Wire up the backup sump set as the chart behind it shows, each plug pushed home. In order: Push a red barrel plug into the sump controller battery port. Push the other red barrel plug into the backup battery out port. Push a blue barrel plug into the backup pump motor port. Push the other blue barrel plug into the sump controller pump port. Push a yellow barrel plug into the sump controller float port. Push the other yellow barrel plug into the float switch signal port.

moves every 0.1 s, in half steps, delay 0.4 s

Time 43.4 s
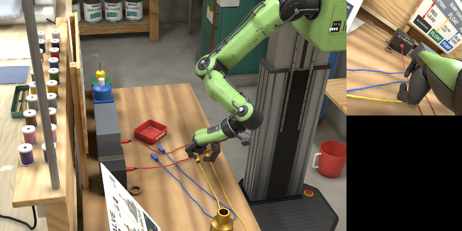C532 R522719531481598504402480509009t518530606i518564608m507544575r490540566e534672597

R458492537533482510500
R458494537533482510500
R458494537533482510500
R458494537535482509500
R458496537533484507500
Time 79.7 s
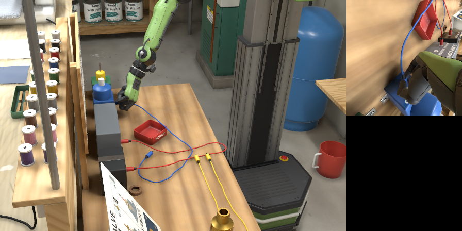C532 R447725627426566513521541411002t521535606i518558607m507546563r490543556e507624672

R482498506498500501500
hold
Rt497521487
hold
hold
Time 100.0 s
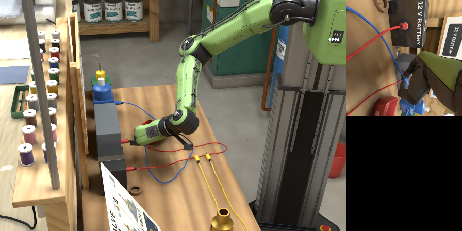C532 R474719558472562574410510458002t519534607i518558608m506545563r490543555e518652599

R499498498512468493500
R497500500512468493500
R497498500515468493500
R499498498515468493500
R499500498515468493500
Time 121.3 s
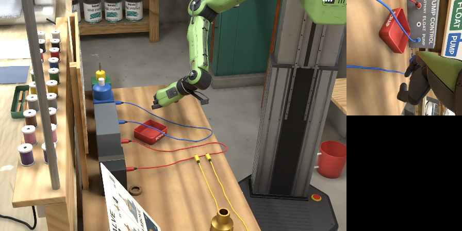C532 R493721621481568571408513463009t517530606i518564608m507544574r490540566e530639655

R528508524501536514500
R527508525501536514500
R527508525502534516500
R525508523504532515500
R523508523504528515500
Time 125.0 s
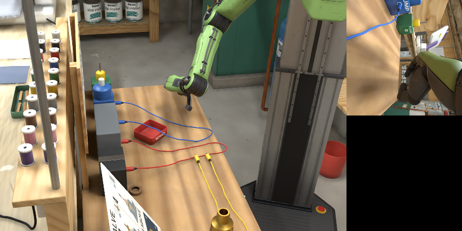C532 R507719638521566572409486539009t517530606i518564608m507544574r490540566e542646647

B500500577
B500500579
B500500580
B500500579
B500500575
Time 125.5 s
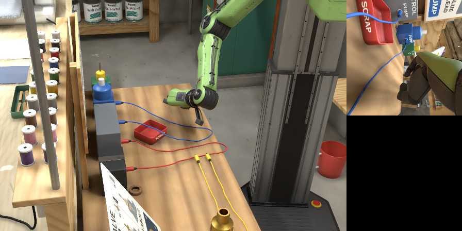C532 R507719604501566575402486514009t517530606i518564608m507544574r490540566e538646624

B500500570
B500500563
B500500555
B500500545
B500500534
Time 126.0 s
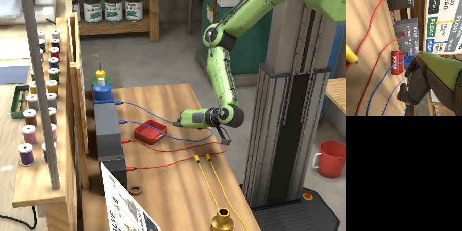C532 R516719573482566573402486488009t517530606i518564608m507544574r490540566e541646597

B500500522
B500500511
R500502503
hold
hold
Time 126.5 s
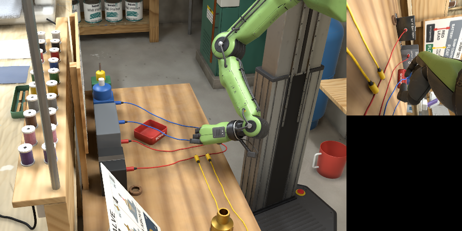C532 R526719554470566569405486472009t517530606i518564608m507544574r490540566e546646584

hold
R507510502500502497500
R511524504499504496500
R515536506500506493500
R518544507498506491500
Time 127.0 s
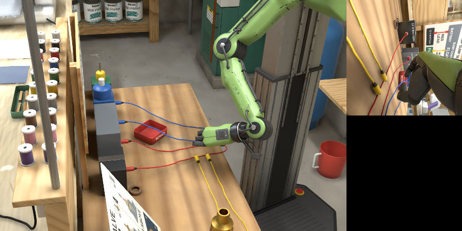C532 R527719553469566569405486471009t517530606i518564608m507544574r490540566e546646584

R516548505498506491500
R514548505498506491500
R508540501498504494500
R504532502498502494500
R503522500
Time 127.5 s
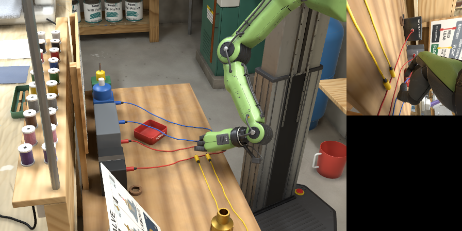C532 R530727554476567570404492475009t517530606i518564608m507544574r490540566e552650583

R503514500499502498500
hold
hold
hold
hold
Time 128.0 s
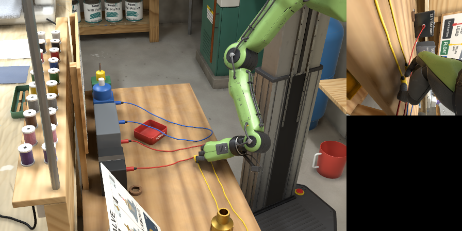C532 R532736555482569570403496478009t517530606i518564608m507544574r490540566e556653581

hold
Rt501504500i501495500
hold
Ri501495500
R498502501t500502500i500495500
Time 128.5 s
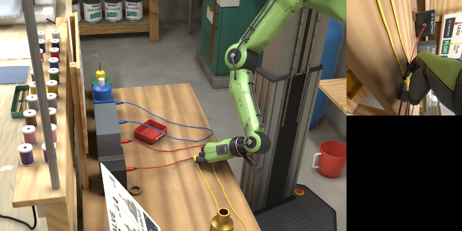C532 R532736555482569570402496478009t517530606i518564608m507544574r490540566e556653581

Rt501499500i500499500
Rt501503498i501496497m500500498r500500498
Rt501506497i501493496m500500497r500500497
Rt501507497i501493496m500500497r500500497
Rt502508497i502491497m500500497r500500497
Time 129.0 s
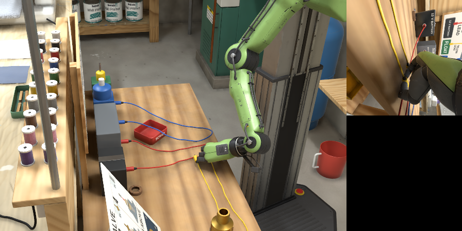C532 R532736555482569570402496478003t517533606i518559608m507544574r490540566e556653581

Ri502491496m500500497r500500497
Rm500500497r500500497
Rm500500497r500501497
hold
R498490501502496499500t502514493i502486492m500500497r500501498
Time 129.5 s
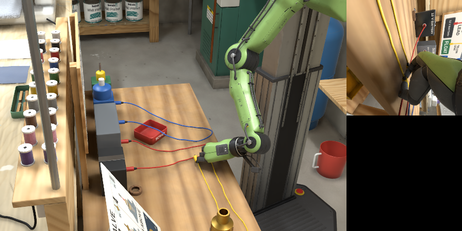C532 R532736555482569570402496478002t517534606i519559607m507544569r490540561e556653581

R492470503504490499500t503521488i504480487m500500497r500501498
R476456508508482501500t502520489i503481488
R461454515510472497500t502516491i503484490m500501498r500501498
R453460518512466496500t501512493i502488493m500501498
R451470518512466493500t501511494i502489494r500501499
R451478515514466492500
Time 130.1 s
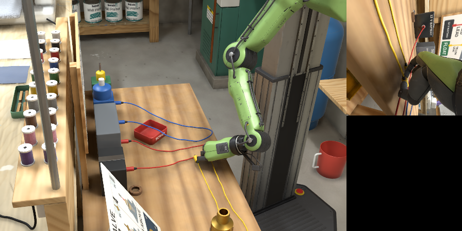C532 R531732555478568570404497473002t518534606i519558608m507544564r490542557e552650584

R451482515514466492500t501512494i502488493
R452486517514466492500t501511494i502489494
R452488517513466490500
R452490517514466489500
R453494518515468491500
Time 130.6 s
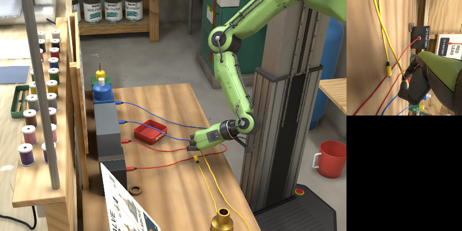C532 R518724559460562568416506445003t518534606i518558608m507545562r490543555e539638591

R455494517515468491500
R454494515516468488500
R455496514516468488500
R453498514517468489500
R453498514519470488500
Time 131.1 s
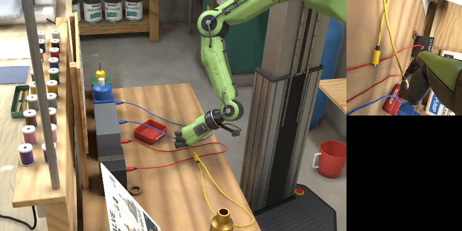C532 R504721563445557561438521425003t518534606i518558608m507545562r490543555e530626593

R454498515519470488500t501512494i503488493
R453498514520470490500t500511494i502489493
R451500515521470491500i501489494
R448500515522470493500t501512493i500487492
R447500513521470494500t502512494i503488493
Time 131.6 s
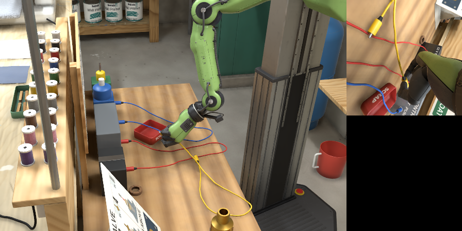C532 R491720566434554553465540415003t518534606i518558608m507545562r490543555e525615593

R447502513521470494500t502513493i500486491
R447504513518470491500t503515493i497486490
R450504511514472489500t505517491i499483488
R459504506509478488500t505519489i501481486
R471504502504484489500t506519489
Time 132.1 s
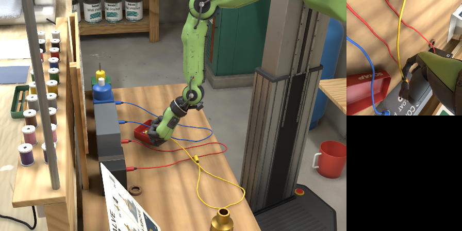C532 R477720569424549543492558419001t516535605i524557608m507545562r490543555e523612592

R478502501501490492500t504514492i503486490
R487502500499494496500t502511495i502488493m500501499r500500499
R494502499i502489494
Rm500500501r499500500
R498500501t502511495m500499501r500500501
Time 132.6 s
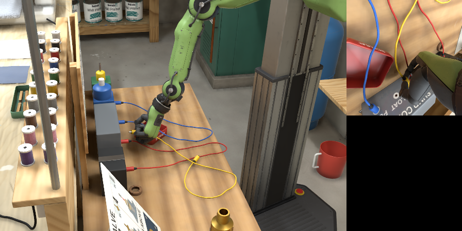C532 R466722571421553532514565426001t517535605i519557608m507545562r490543555e524613592

hold
R498502504498502497500t502512494i503488493
R496508511493506490500t502511495
R495512519489510483500i500489493
R495512524487510480500i494491494
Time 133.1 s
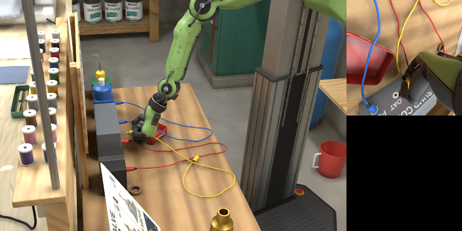C532 R465722571421554530516565426002t517535606i518557608m507545562r490543555e524614592

R494512528489508483500
R489514529i500488493
R485512524496502498500
R482508516496500498500
R482502506494500499500
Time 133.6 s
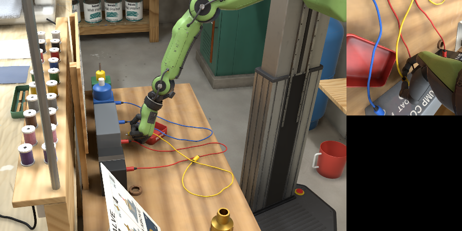C532 R464725575431565531519557420001t516535606i519558609m507545562r490543555e525616595

R484500502
R489500499496500501500
R490500497
R492498496498498501500
R495494496502496503500
